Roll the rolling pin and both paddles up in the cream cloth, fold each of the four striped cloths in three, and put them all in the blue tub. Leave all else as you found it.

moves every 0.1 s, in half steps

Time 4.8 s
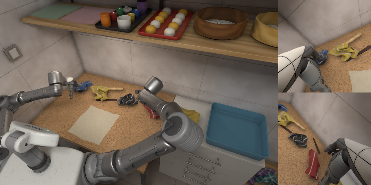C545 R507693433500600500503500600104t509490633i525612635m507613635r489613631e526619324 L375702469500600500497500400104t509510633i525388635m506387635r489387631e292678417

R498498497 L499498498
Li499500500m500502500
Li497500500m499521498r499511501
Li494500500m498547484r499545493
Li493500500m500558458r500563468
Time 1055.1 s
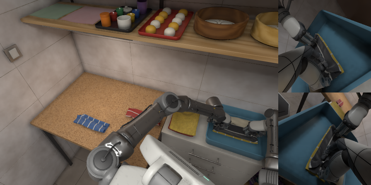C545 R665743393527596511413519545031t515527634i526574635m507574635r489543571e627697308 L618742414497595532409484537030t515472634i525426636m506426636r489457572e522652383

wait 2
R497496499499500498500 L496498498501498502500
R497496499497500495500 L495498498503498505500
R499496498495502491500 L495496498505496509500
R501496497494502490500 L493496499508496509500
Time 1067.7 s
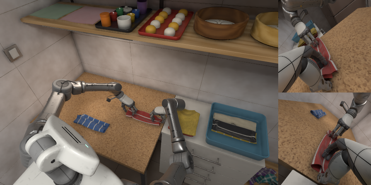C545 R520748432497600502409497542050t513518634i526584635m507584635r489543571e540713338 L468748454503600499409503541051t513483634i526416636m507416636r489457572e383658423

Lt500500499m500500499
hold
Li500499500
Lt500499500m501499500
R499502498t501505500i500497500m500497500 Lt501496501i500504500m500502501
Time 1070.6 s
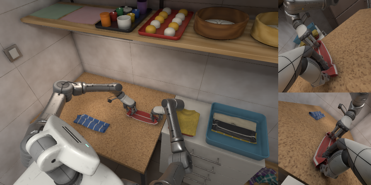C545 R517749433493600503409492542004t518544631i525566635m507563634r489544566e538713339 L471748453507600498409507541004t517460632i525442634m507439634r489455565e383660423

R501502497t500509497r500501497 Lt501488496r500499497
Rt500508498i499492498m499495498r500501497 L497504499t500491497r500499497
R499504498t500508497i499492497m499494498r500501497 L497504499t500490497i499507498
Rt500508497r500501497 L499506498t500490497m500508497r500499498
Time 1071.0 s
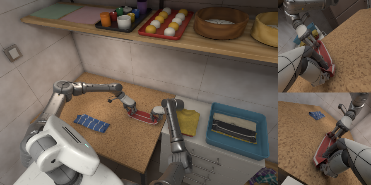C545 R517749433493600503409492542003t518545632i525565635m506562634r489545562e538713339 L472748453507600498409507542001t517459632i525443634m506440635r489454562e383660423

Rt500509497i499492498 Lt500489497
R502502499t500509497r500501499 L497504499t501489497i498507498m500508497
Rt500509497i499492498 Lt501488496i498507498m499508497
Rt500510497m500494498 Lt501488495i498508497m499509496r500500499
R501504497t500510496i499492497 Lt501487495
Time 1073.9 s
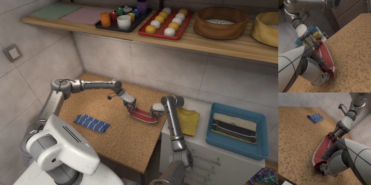C545 R516741433493600503409493542000t518545633i525562635m507561635r489547560e539712340 L472741453507600498409507541000t517460634i525445636m507443636r489454560e382656423

Rt501512495 Lt502484494
R501498497t501512495i499491497m499492497 Lt502483494
Rt501512495 Lt502483494
Rt501512495 Lt502483494
Rt501512495 Lt502483494
R501492497t501512495e498488505 L499492498t502483494e510496501
R501478497t501513495e498474505 L499478498t502483494e510482501
R501460497t501513495e498458505 L501460497t502483494e509468500
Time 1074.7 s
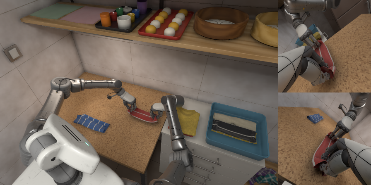C545 R516740434493600503409493542000t518544633i526561635m506560635r489547560e539710340 L472739453507600497409507541000t517460634i525445636m507444636r489454560e382653423

R501448497t501513495e498450505 L500448496t502483494e507460501
R501442497t501513495e499448507 L498442497t502483494e505456502
R499446498t501513495e499450507 L498446497t502483494e505458502
R499456498t501513495e498452505 L501456497t502483494e507464501
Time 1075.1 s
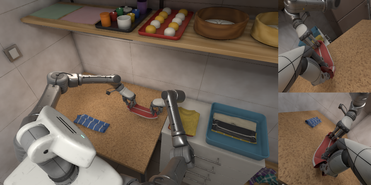C545 R516729433493600503409493542000t518544633i526561635m506560635r489547560e540700340 L472729453507600498409507541000t517460634i525445636m507444636r489454560e381643423

R501456497t501513495e498452505 L501456497t502483494e509464500
R501456497t501513495e498452505 L501456497t502483494e509464500
R500458496t501513495e498454504 L500458496t502483494e509466500
R500472496t501513495e497460502 L500472496t502483494e512476500
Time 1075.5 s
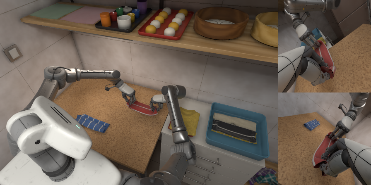C545 R516720434493600503409493542000t518544633i526561635m506560635r489547560e539692340 L472720453507600498409507541000t517460634i525445636m507444636r489454560e382634423

Rt501513495 Lt502483494e509492500
Rt501513495 Lt502483494
Rt501513495 Lt502483494
Rt501513495 Lt502483494
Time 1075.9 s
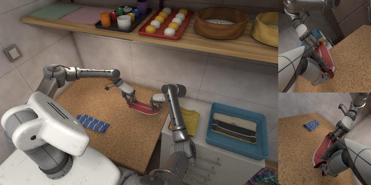C545 R516719434493600503409493542000t518544633i526561635m506560635r489547560e539689340 L472719453507600497409507541000t517460634i525445636m507444636r489454560e382633423

Rt501513495 Lt502483494
Rt501513495 Lt502483494
R504498495t501513495 L504496495t502483494
R515498494501500497500t501513495 L514498492t502483494
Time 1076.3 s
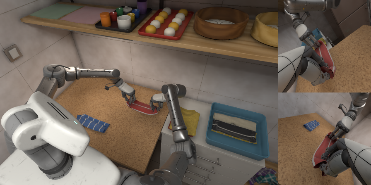C545 R516719433494600503409493542000t518544633i526561635m506560635r489547560e539689340 L472719453507600498409507541000t517460634i525445636m507444636r489454560e382633423

R527498491502500495500t501513495 L527498487503498501500t502483494
R540498486503498494500t501513495 L540498482505498502500t502483494
R549498481502498492500t501513495 L550496479505498502500t502483494e543490503
R557498479502498492500t501513495 L558496476505498502500t502483494
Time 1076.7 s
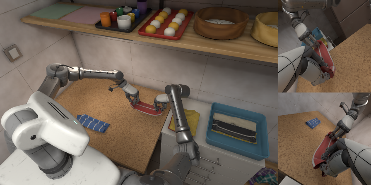C545 R522719432497600504409496541000t518544633i526561635m506560635r489547560e543689337 L478719451506600499409506541000t517460634i525445636m507444636r489454560e387631424

R561498482503498489500t501513495 L561496474508496502500t502483494
R561498482503498489500t501513495 L561498474508496502500t502483494
R560498480503498489500t501513495 L561498474507496501500t502483494e559490499
R560498480503498489500t501513495 L561498474507496501500t502483494e563486497
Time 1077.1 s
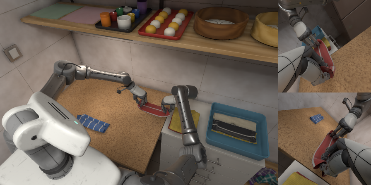C545 R536719428505600506408502540000t518544633i526561635m506560635r489547561e549688334 L493719446504600505408502538000t517460634i525445636m507444636r489454560e397628424

R563498481503498489500t501513495 L560498473508496502500t502483494
R561498482503498489500t501513495 L560496473506496503500t502483494
R560496480503498489500t501513495 L561496474505496502500t502483494
R560498480502498487500t501513495 L561498474507496501500t502483494e569492488
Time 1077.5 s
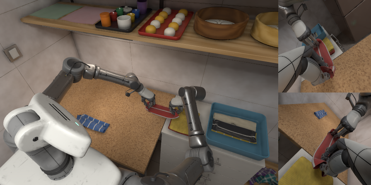C545 R550719424513599509408508538000t518544633i526561635m506560635r489547561e555687330 L506719441502600509407499536000t517460634i525445636m507444636r489454560e410624422

R560498480502498487500t501513495 L560498475507496501500t502483494e569488484
R560498480503498489500t501513495 L561496474507496501500t502483494e572488480
R558502481503498489500t501513495 L559500474507496501500t502483494
R561498482503498489500t501513495 L559498474508498502500t502483494
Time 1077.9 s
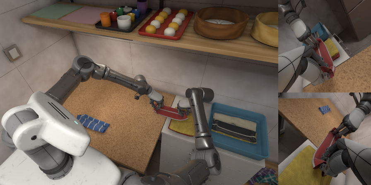C545 R563719421520597511408515537000t518544633i526561635m506560635r489547561e560684326 L519719437501599513406496533000t517460634i525445636m507444636r489454560e424620419

R558498481503498489500t501513495 L560498475508496502500t502483494
R558498481505500488500t501513495 L560498475507496501500t502483494
R558498481504498486500t501513495 L560498475507496501500t502483494e570502465
R558496481502498487500t501513495 L559496474507496501500t502483494
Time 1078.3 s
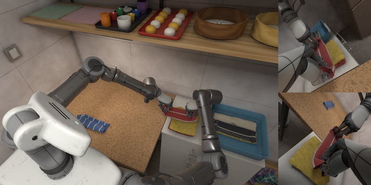C545 R574719418527595514409520537000t518544633i526561635m506560635r489547561e565682322 L530719433499598517405494531000t517460634i525445636m507444636r489454560e438619412

R556498482503498489500t501513495 L557498475508496502500t502483494
R553498484503498489500t501513495 L552498478t502483494
R545498486501498490500t501513495 L542498481505498502500t502483494
R534498487502500492500t501513495 L532498484504498500500t502483494
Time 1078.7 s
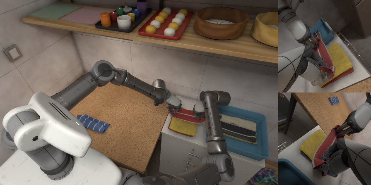C545 R588719414534593516410527536000t518544633i526561635m506560635r489547561e568680319 L543719428497598522405491528000t517460634i525445636m507444636r489454560e449620405

R523498492t501513495 L521498488504498500500t502483494
R510496494501500497500t501513495 L508498493t502483494
Rt501513495 Lt502483494
Rt501513495 Lt502483494
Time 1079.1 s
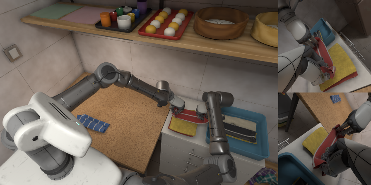C545 R591719413536592517411528536000t518544633i526561635m506560635r489547561e569679318 L547719427497597524404490527000t517460634i525445636m507444636r489454560e452621403

Rt501513495 Lt502483494
Rt501513495 Lt502483494
Rt501513495 Lt502483494
Rt501513495e487508514 Lt502483494
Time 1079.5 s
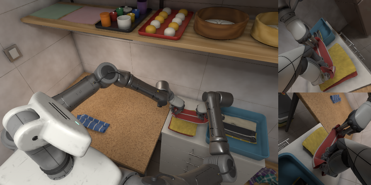C545 R591719413536592516411528536000t518544633i526561635m506560635r489547561e569679318 L547719427497597524404490527000t517460634i525445636m507444636r489454560e452620403

Rt501513495e466524526 Lt502483494
R497498499t501513495e450532538 Lt502483494
Rt501513495e442530544 Lt502483494
Rt501513495e440526548 Lt502483494
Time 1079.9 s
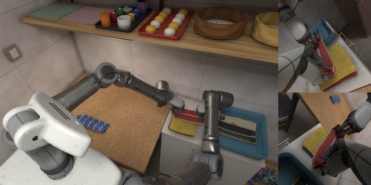C545 R591719413535592517411528536000t518544633i526561635m506560635r489547561e561685323 L547719427497597524404490527000t517460634i525445636m507444636r489454560e452621403

Rt501513495e441518550 Lt502483494
Rt501513495e448510546 Lt502483494
Rt501513495 Lt502483494
Rt501513495 Lt502483494
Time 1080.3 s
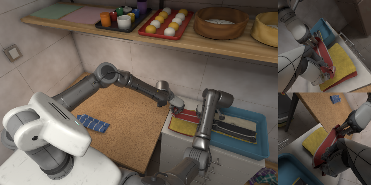C545 R591719413535592517411528536000t518544633i526561635m506560635r489547561e551689331 L547719427497597523404490527000t517460634i525445636m507444636r489454560e452621403

Rt501513495 Lt502483494
Rt501513495 Lt502483494
Rt501513495 Lt502483494
Rt501513495 Lt502483494
Rt501513495 Lt502483494 B500497499
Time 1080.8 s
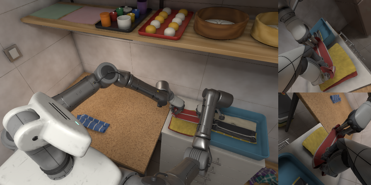C545 R591719413536592516411528536000t518544633i526561635m506560635r489547561e551689331 L547719427497597524404490527000t517460634i525445636m507444636r489454560e452621403

Rt501513495 Lt502483494 B501489495
Rt501513495 Lt502483494 B503475490
Rt501513495 Lt502483494 B504462484
Rt501513495 Lt502483494 B505451480
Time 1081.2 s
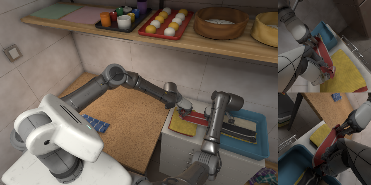C545 R605719405537592515413529539000t518544633i526561635m506560635r489547561e561689325 L562719420498597523405491531000t517460634i525445636m507444636r489454560e464621400

Rt501513495 Lt502483494 B506445476
Rt501513495 Lt502483494 B506443476
Rt501513495 Lt502483494 B505446477
Rt501513495 Lt502483494 B504452479
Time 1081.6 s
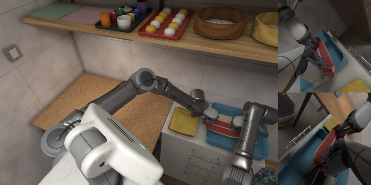C545 R633720387537592513415528544000t518544633i526561635m506560635r489547561e585689309 L590719404499597524407490536000t517460634i525445636m507444636r489454560e493621390

Rt501513495 Lt502483494 B504461483
Rt501513495 Lt502483494 B503473488
Rt501513495 Lt502483494 B502488494
Rt501513495 Lt502483494
